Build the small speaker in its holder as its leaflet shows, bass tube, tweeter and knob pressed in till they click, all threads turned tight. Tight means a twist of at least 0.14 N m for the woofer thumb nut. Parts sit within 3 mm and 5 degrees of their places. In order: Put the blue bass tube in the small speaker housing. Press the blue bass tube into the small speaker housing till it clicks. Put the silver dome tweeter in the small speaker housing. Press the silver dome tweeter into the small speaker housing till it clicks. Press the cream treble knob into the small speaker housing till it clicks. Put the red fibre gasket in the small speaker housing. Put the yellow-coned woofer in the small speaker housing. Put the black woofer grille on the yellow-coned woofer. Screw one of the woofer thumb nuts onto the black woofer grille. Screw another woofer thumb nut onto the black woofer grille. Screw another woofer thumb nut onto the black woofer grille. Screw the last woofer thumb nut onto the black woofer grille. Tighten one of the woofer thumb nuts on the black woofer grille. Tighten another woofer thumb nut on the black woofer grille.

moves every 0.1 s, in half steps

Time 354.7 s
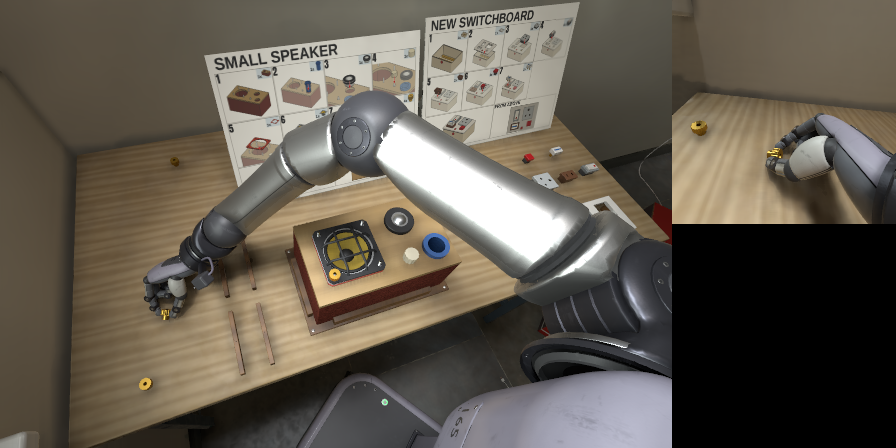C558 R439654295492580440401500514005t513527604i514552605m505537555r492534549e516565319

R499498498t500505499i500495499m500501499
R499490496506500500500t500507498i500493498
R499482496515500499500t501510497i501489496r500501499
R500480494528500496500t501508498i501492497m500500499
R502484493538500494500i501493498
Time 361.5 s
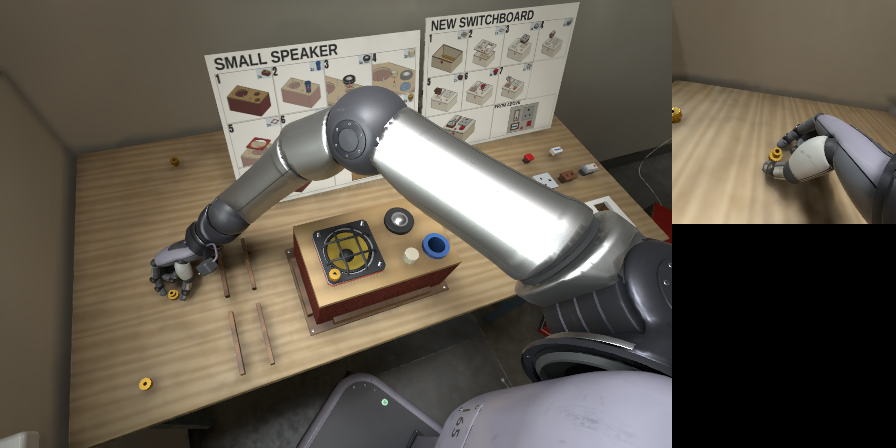C558 R440654304491584446401500517012t513522605i513556605m506536562r492534555e515563318

Rt499506499i500495500
Rt500506498i501496499
Rt500510497i501492498m500500498r500500498
Rt500513496i502489496m500500497
Rt500508498i501493498r500500497
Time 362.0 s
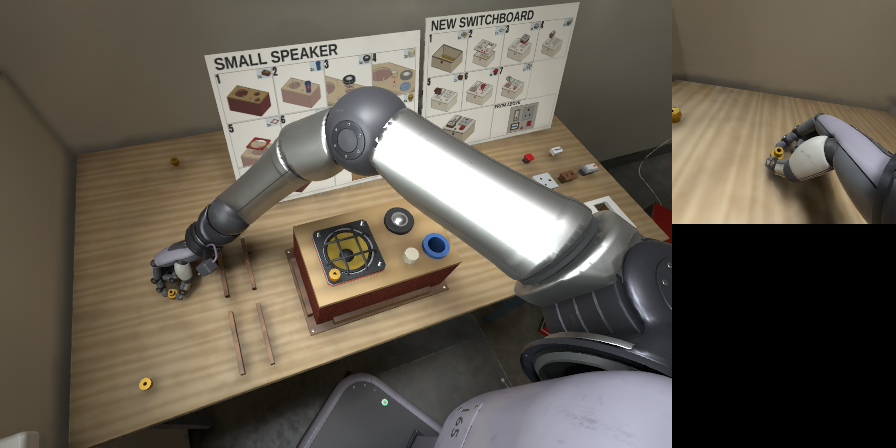C558 R440655304491584446401500517004t514527604i513552605m506536560r492534554e515563318

Rt499504499i500496499m500500497
Rm500500497r500500498
Rr500500498
Rm500501498r500501498
hold
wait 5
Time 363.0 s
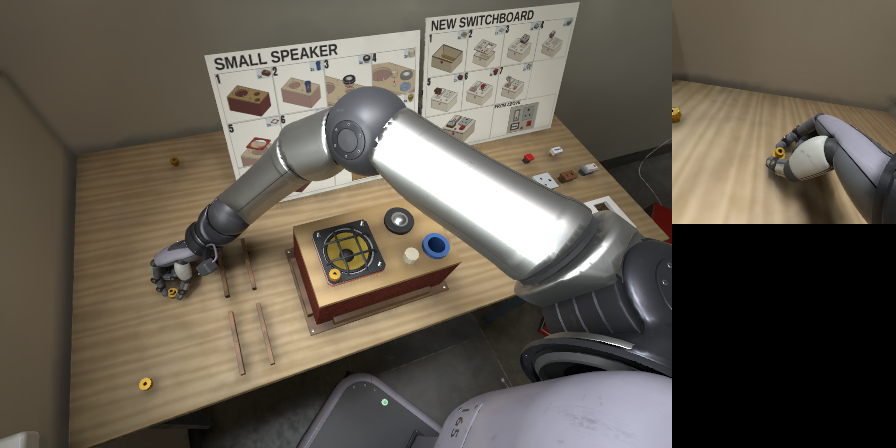C558 R440655304491584446401500517005t513527604i513553605m506537556r492535550e515563318

R502496499
R502492499
R500488500
R499486498502500499500
R501488497510500498500t501503499
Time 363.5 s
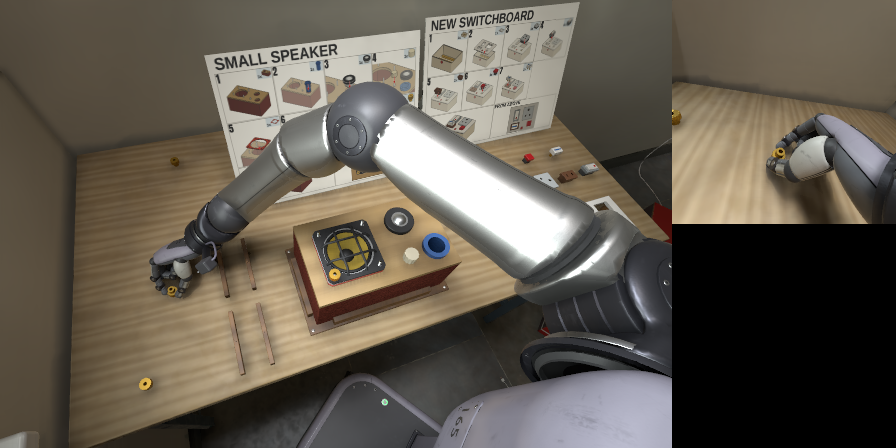C558 R440653304491584447401500517005t513527604i513553605m506537556r492535550e515562318

R501492496520500497500
R500494494528500496500
R499494492532500495500
R499496492534500494500
R501496491534500494500
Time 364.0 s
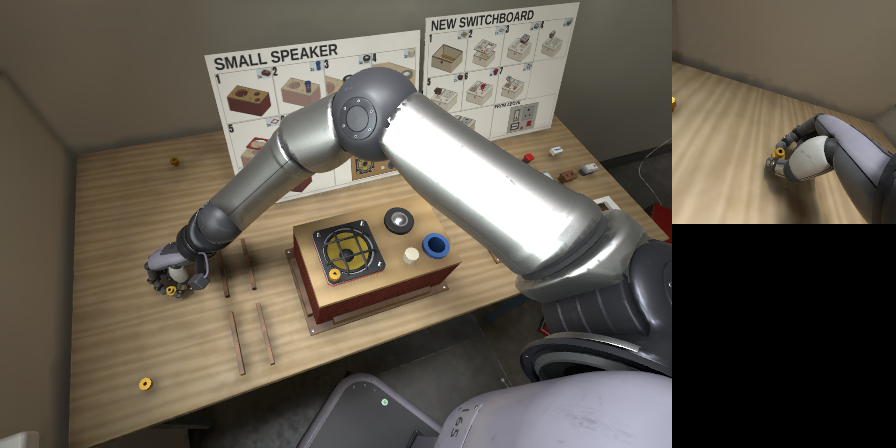C558 R440653304493593465401499517006t513527604i513552605m506537556r492535550e516558319

R502498493533498492500
R502496495533498492500
R500496494534498494500
R499496492534500494500
R497496492535500496500
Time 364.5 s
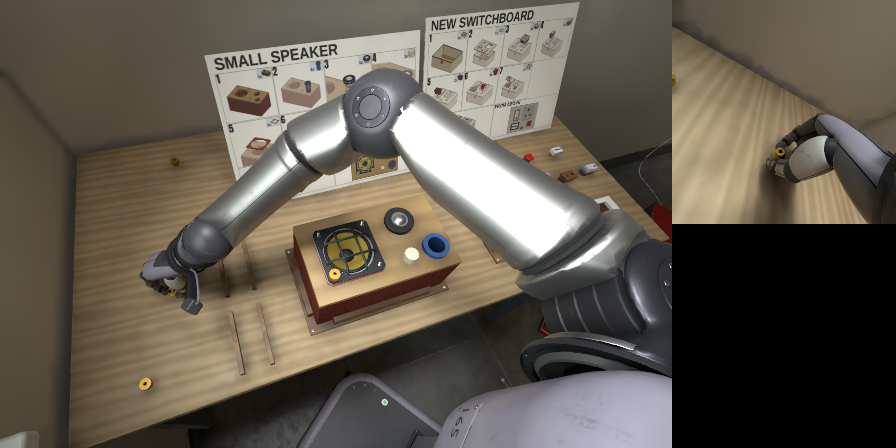C558 R440653304498599488401500516006t513527604i513552605m506537556r492535550e519560322

R498496494535500496500
R499498492534500494500
R499498492534500494500
R499498492534500494500e478496474
R499498492534500494500
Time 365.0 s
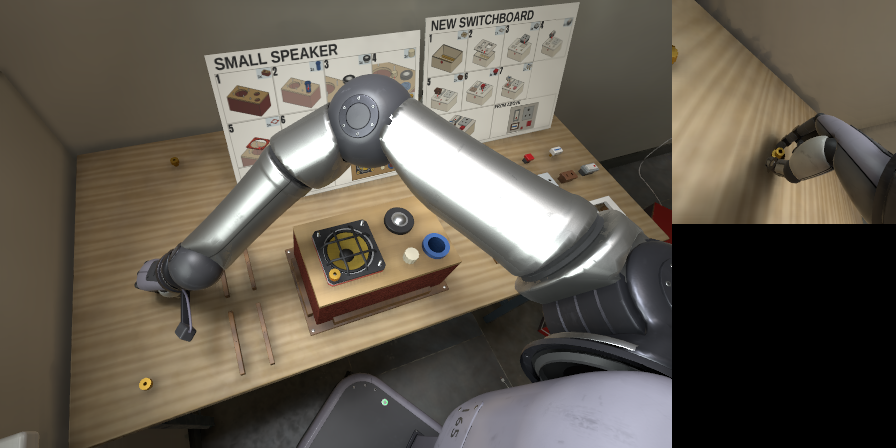C558 R440652303502599512401500516006t513527604i513552605m506537556r492535550e515559318

R499498492534500494500
R500500494534500494500
R500498494534500494500
R500500494534500494500
R500500494534500494500
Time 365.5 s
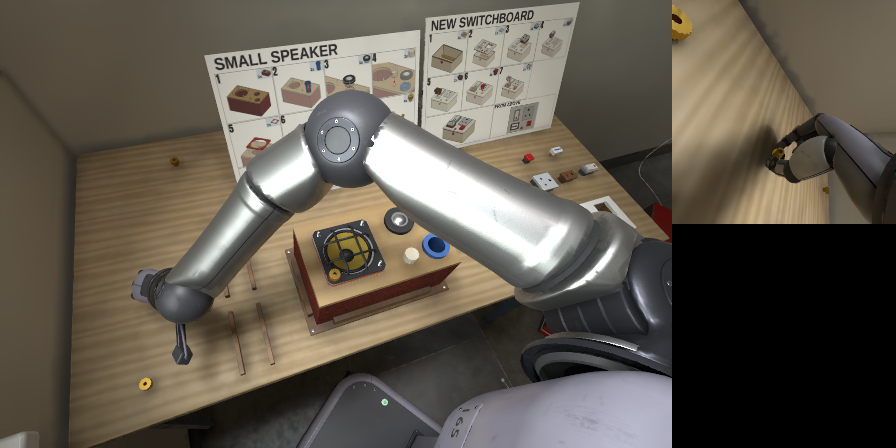C558 R440652303506593535401500516006t513527604i513552605m506537556r492535550e510559310

R500500494534500494500
R500500494534500494500
R502500493534500494500
R501500491534500494500
R500500494535500496500
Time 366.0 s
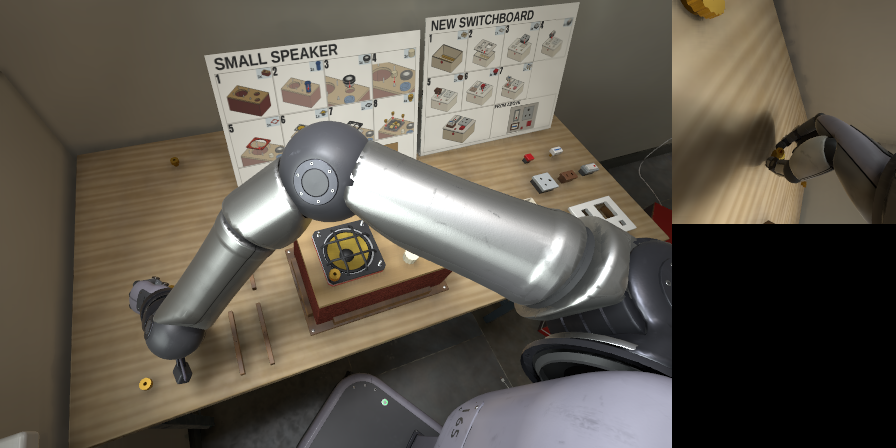C558 R440652303510582556401500516006t513527604i513552605m506537556r492535550e504560301

R500500494535500496500
R500502494532500495500e486530469
R501504496524500496500
R501504497e499526498
R502506499e501518504
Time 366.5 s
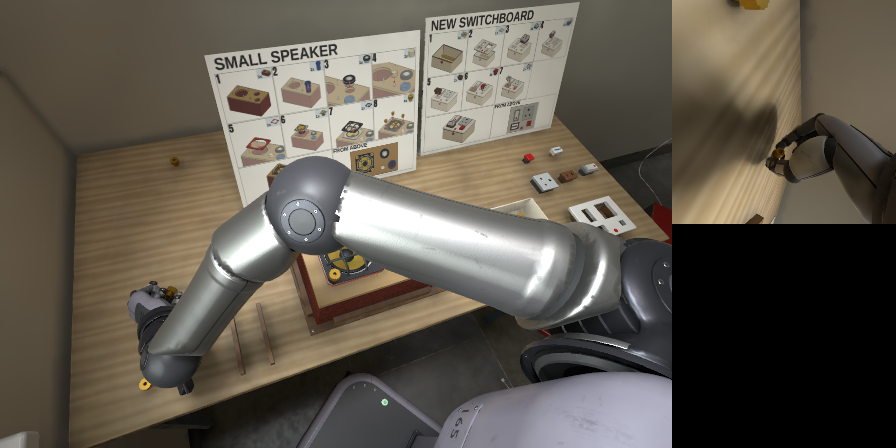C558 R440653303512571570401500516006t513527604i513552605m506537556r492535550e502565295

R502506499e503516508
Re501508502
hold
hold
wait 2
Rt500502500i500498500
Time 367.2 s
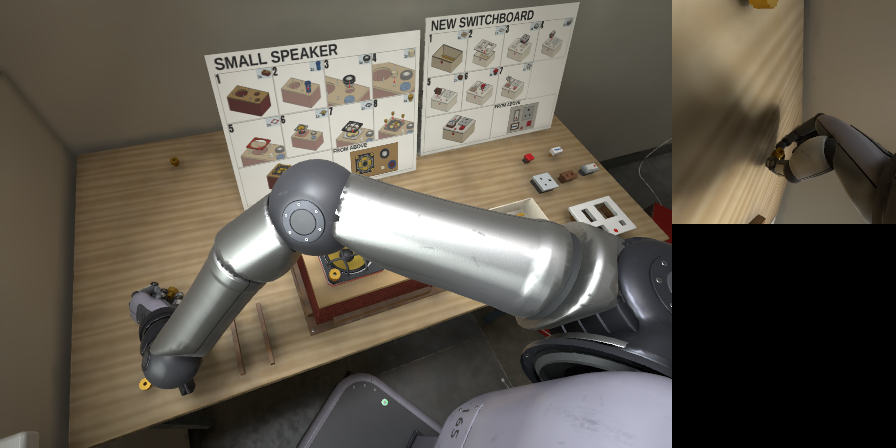C558 R440654303512571570401500516006t513527604i513552605m506537556r492535550e502567296

Rt501500500i500499500
Rt500498500i500501500
Rt500497500i500503500
Rt500496500i500504500
Rt500495500i500506500m500500502r500500501
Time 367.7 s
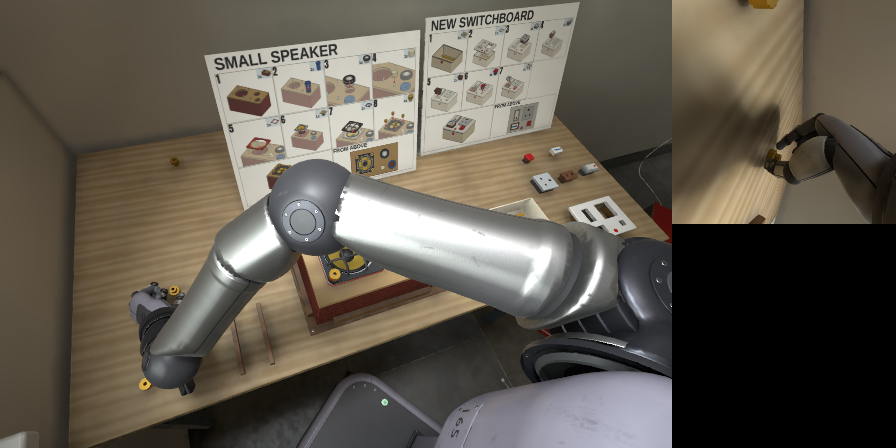C558 R440654303512571570401500516010t513523604i513555605m506537556r492535550e502567296

Rt500495500r500499503
Rt499496500r500499504
Ri500502500m500499504r500499504
Rm500499504
hold
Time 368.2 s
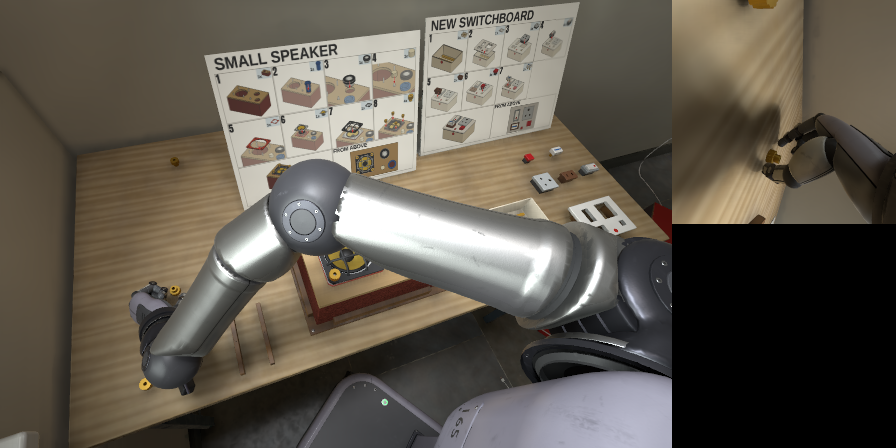C558 R440654303512571570401500516018t513518604i513560605m506536560r492534555e502567296

Rm500500502
hold
hold
R500488500494500500500
R500478500488500502500
R501476502476500504500
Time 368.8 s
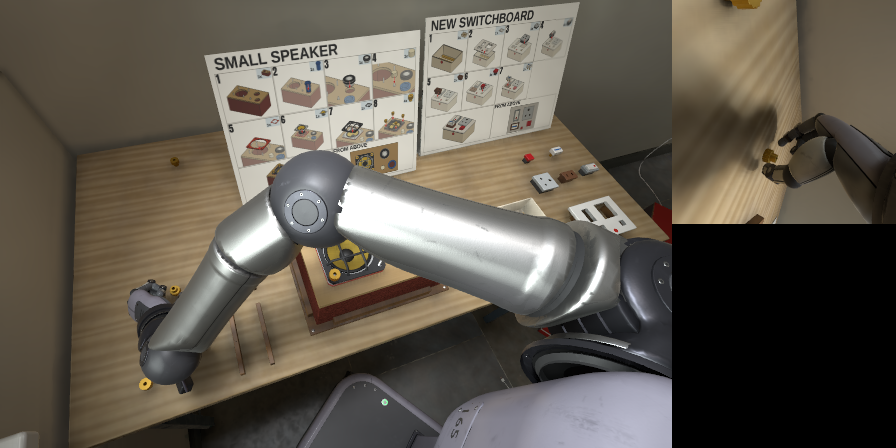C558 R440652303511574567401500516018t513518604i513561605m506536562r492534555e503565297

R503480503466500506500
R502484506458500507500
R502486506454500508500
R502488506452500509500
R503488508450500510500
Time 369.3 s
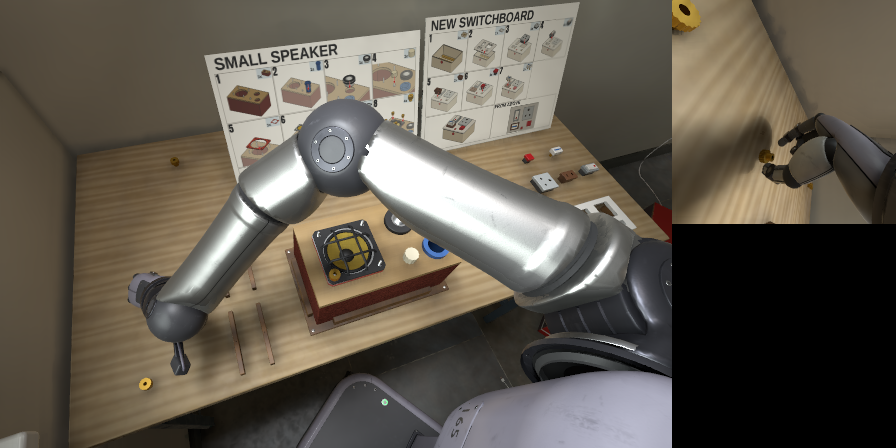C558 R440650303507590542401500516018t513518604i513561605m506536562r492534555e508559308

R503488509450500510500
R503490509450500510500
R504492511451500507500e546504556
R504494511451500507500
R504494511452500509500
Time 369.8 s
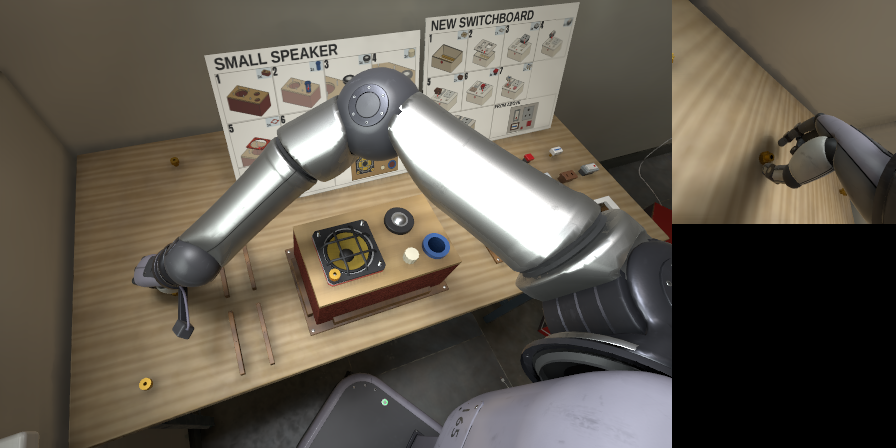C558 R440649304502600508401501516018t513518604i513561605m506536562r492534555e517559320

R504496511452500509500
R505496513452500509500
R505498513452500509500e523506521
R504498511454500508500
R502498510457502509500
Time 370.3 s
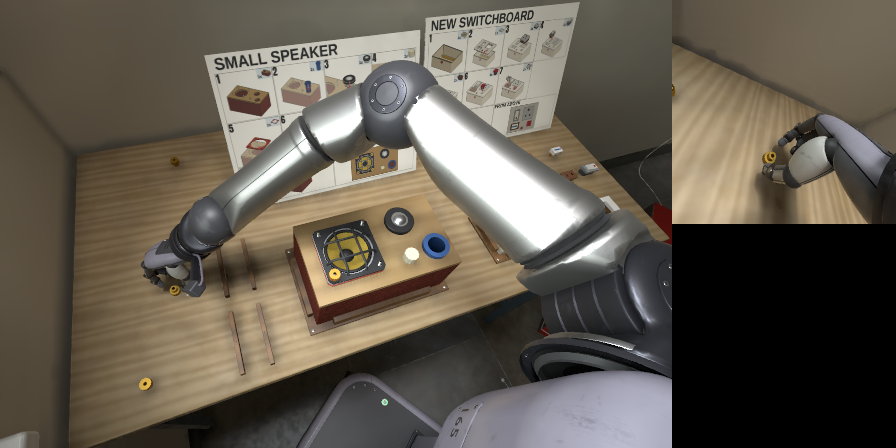C558 R441649306497597475401501516018t513518604i513561605m506536562r492534555e523560326

R500498511457502509500
R502498510457502509500
R501498504458498509500e573628524
R505498507467498508500e566634506
R506500511479500506500e552608496
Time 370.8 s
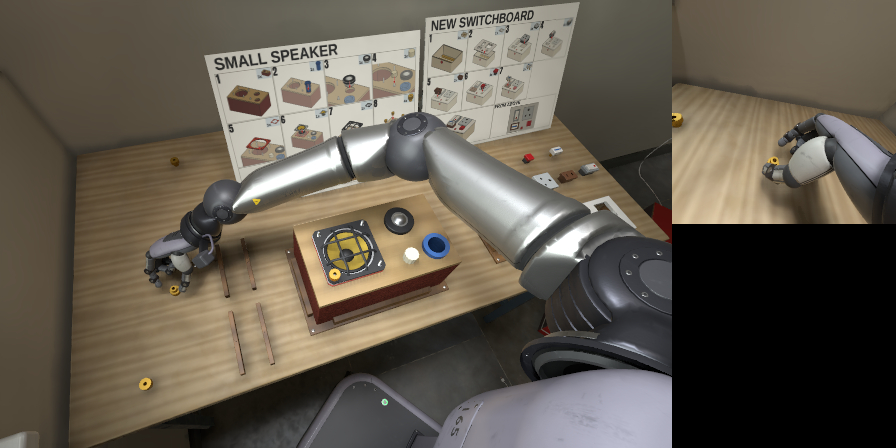C558 R441648306492586449401500515018t513518604i513561605m506536562r492534555e535581332

R507500514
R503498509496502501500
R501498502
hold
hold
hold
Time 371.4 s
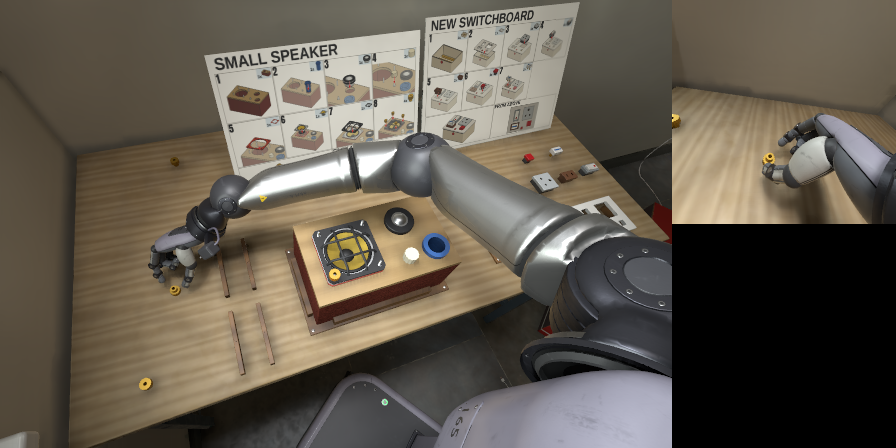C558 R441648308491584446401500517018t513518604i513561605m506536562r492534555e539589331

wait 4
R499498496
hold
hold
hold
R501478497
R501458497
R501446497
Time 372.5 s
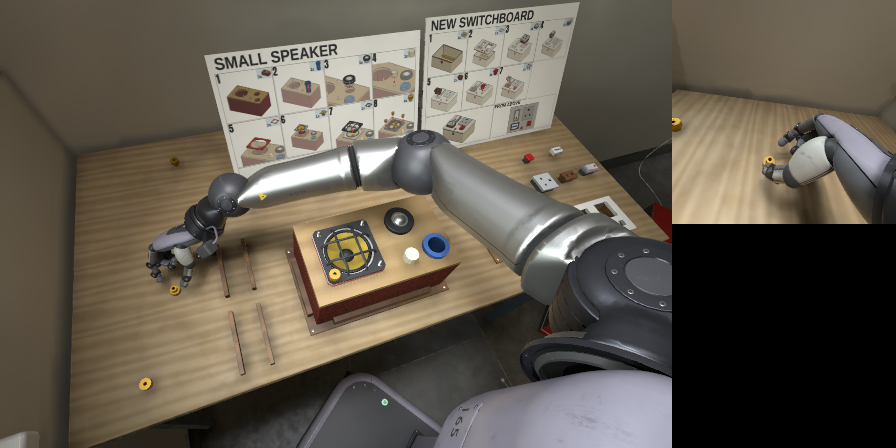C558 R441646307491584446401500517018t513518604i513561605m506536562r492534555e539588332

R501446497
R501462497
hold
hold
hold
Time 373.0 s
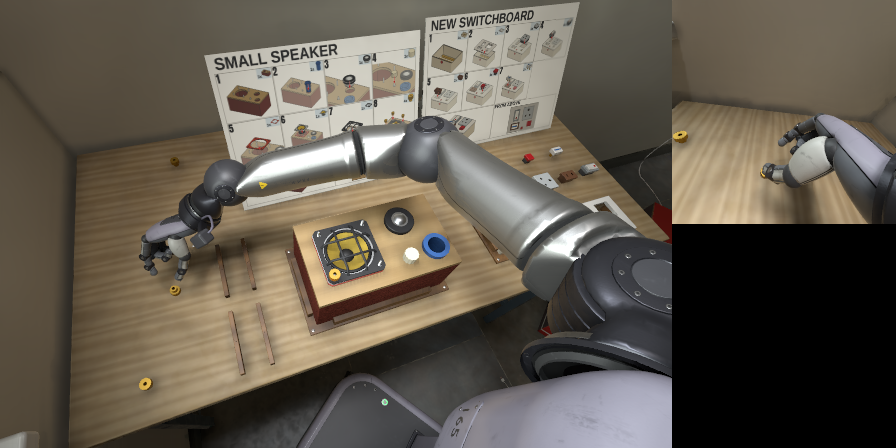C558 R441639308491584446401500517018t513518604i513561605m506536562r492534555e540584334

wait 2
R499500496
R492506496500504500500
R485512493503510501500
R476520492503516503500e478484493
R469522490504520505500e467474491
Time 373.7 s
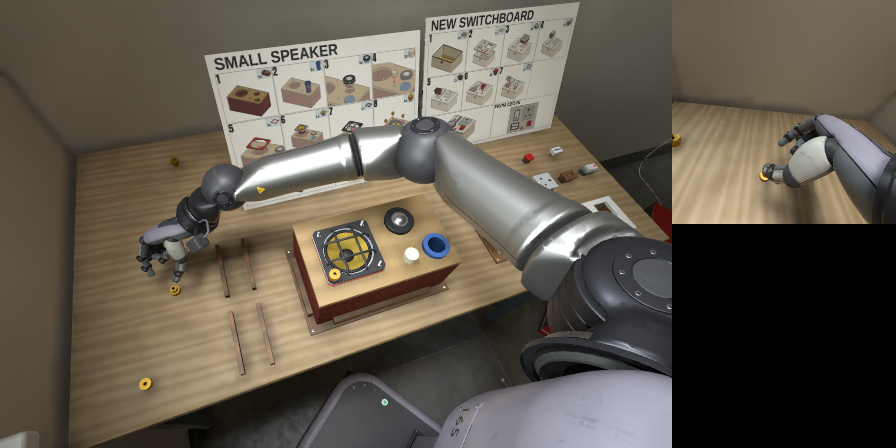C558 R439641307488584447402499521018t513518604i513561605m506536562r492534555e538584333

R465524492505522509500e462466488
R465522492505520513500e454460485
R468516495502516518500e453454483
R475510496497510520500e455452480
R485502499494502519500
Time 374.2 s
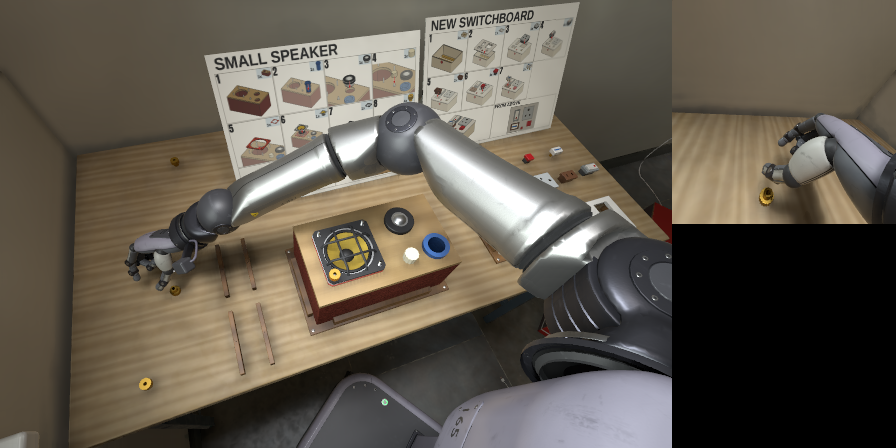C558 R432645306474583451406490533018t513518604i513561605m506536562r492534555e530576330

R496494501491494516500
R509490507489486510500e556592507
R525486516486482503500e571622495
R535480521486478497500e568624475
R543482525488480490500e555602476
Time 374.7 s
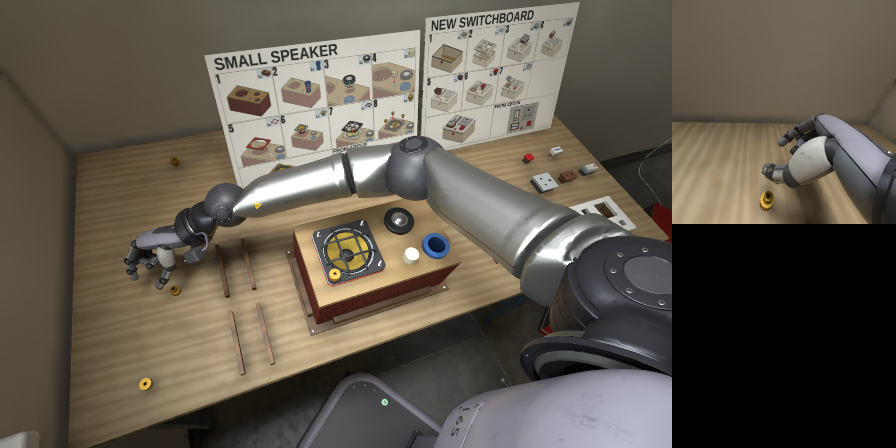C558 R433643306474577442404487526018t513518604i513561605m506536562r492534555e538593330

R546482532488484485500e535562485
R539480531490486484500e522530496
R531484521493488486500e511512500
R519488512496492489500e504502499
Re501498496
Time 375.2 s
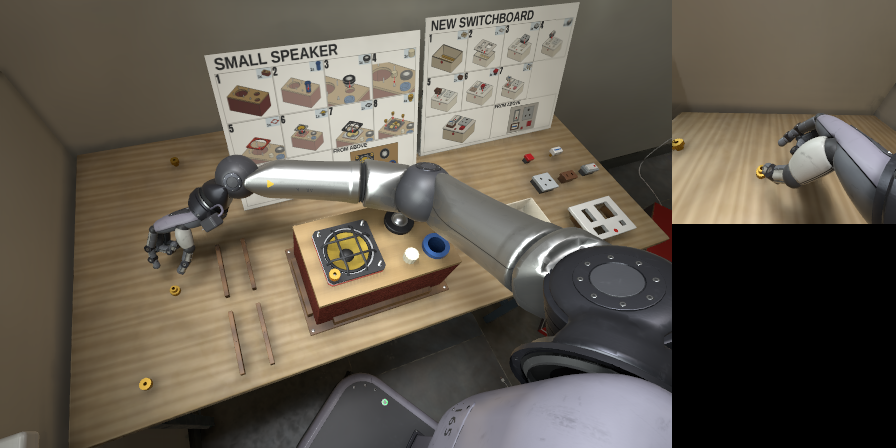C558 R441640311488576436402499518018t513518604i513561605m506536562r492534555e544602329

Re499494496
Re499496496
Re501494497
Re501494497
Re501494497
Re501494497
Re501494497
Re500502494
Re500504494
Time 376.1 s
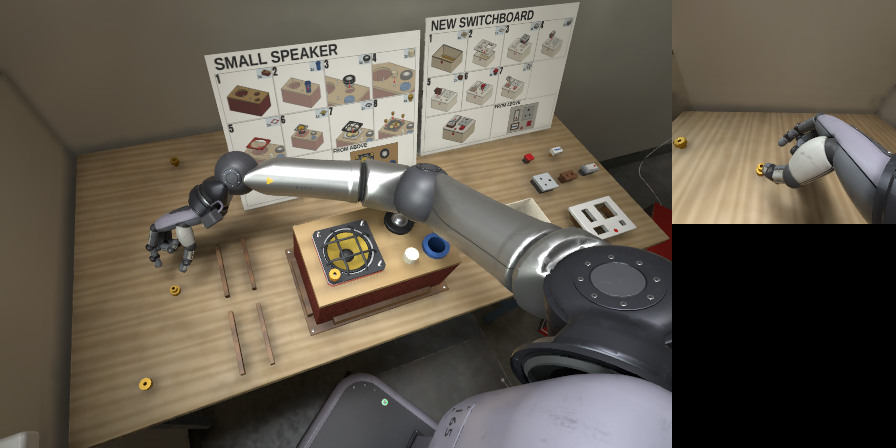C558 R442640312489576436401500517018t513518604i513561605m506536562r492534555e543602329

R501498497500500500500
hold
hold
R499498498
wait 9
R499500492508504499500
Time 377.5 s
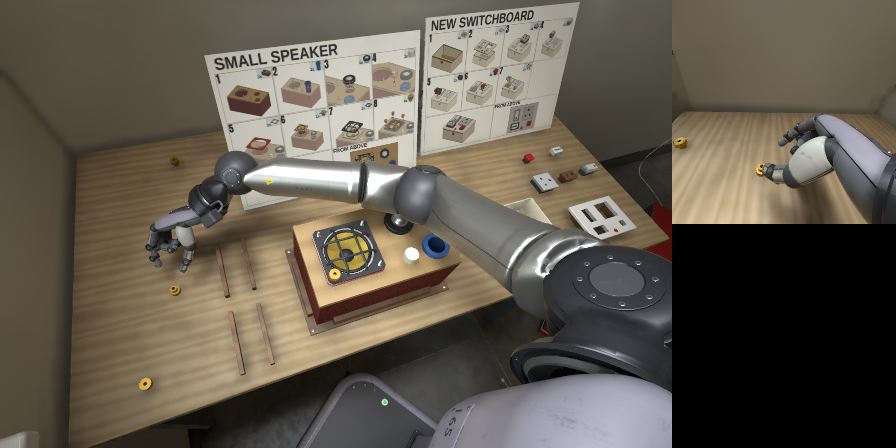C558 R442640312489576435401500517018t513518604i513561605m506536562r492534555e543603329

R497502486518508496500
R497502480530512493500
R495504474537516491500
R493504470543518489500
R493506470543518489500
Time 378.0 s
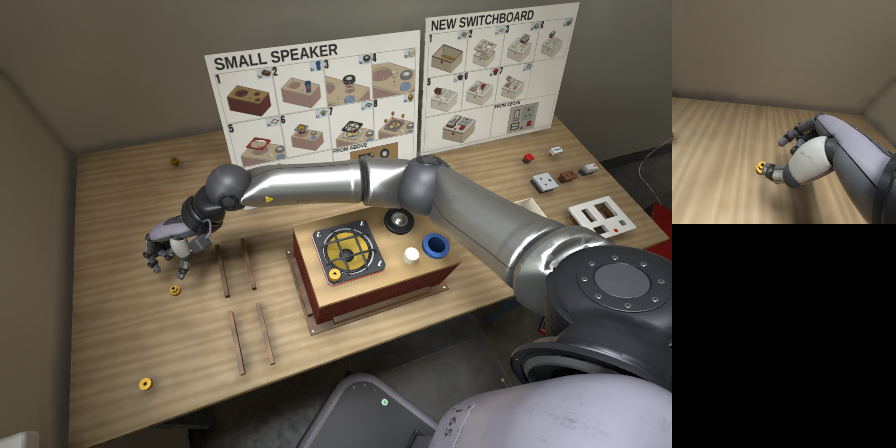C558 R441641309489587452403501525018t513518604i513561605m506536562r492534555e543599331

R493504475537516491500
R495502481530512493500
R498500488518508498500
R499498492510504498500
hold
